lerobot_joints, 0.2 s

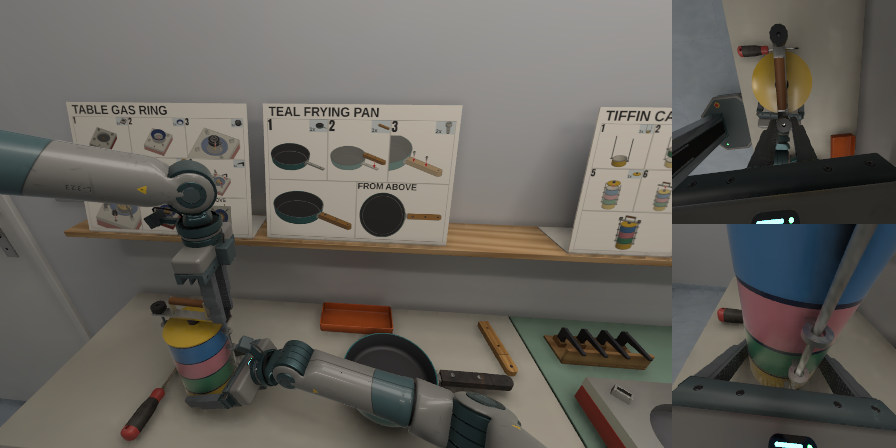R joints 50 -1 -79 83 -130 34 -2, 538 344 26, 16 85 -49, 98 -18 0, 115. L joints 128 45 -128 116 -70 71 151, 533 270 249, 0 0 -100, 100 4 0, 25. Torso joints 730. Base. Head 5 28. Camera 146 10 663, 88 8 -47, 9 -100 0
{"right_j1.pos": 49.8, "right_j2.pos": -0.5, "right_j3.pos": -79.2, "right_j4.pos": 83.3, "right_j5.pos": -129.7, "right_j6.pos": 33.7, "right_j7.pos": -2.1, "right_grip.pos": 90, "left_j1.pos": 128.1, "left_j2.pos": 45.5, "left_j3.pos": -128.3, "left_j4.pos": 116.0, "left_j5.pos": -69.9, "left_j6.pos": 71.4, "left_j7.pos": 150.5, "left_grip.pos": 20, "t1.pos": 730.1, "forward.pos": 0.0, "left.pos": 0.0, "turn_left.pos": 0.0, "pan.pos": 5.0, "tilt.pos": 28.1}

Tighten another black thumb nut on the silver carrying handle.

{"right_j1.pos": 49.9, "right_j2.pos": -0.6, "right_j3.pos": -79.1, "right_j4.pos": 83.5, "right_j5.pos": -129.8, "right_j6.pos": 34.1, "right_j7.pos": -1.8, "right_grip.pos": 82, "left_j1.pos": 124.0, "left_j2.pos": 47.4, "left_j3.pos": -122.1, "left_j4.pos": 115.8, "left_j5.pos": -71.9, "left_j6.pos": 75.7, "left_j7.pos": 119.2, "left_grip.pos": 0, "t1.pos": 729.1, "forward.pos": 0.0, "left.pos": 0.0, "turn_left.pos": 0.0, "pan.pos": 5.1, "tilt.pos": 28.1}
